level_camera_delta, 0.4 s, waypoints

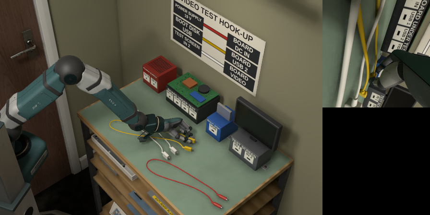R 112 1364 1224, 76 49 -44, 50 0 87, 0, tips 15 37 124, 17 56 125, 7 44 67. Base. Camera 1382, 0 70 72, 100 0 0

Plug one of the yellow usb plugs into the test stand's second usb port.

R487454516473484502500t501512496i502488495m500500496 B500500500
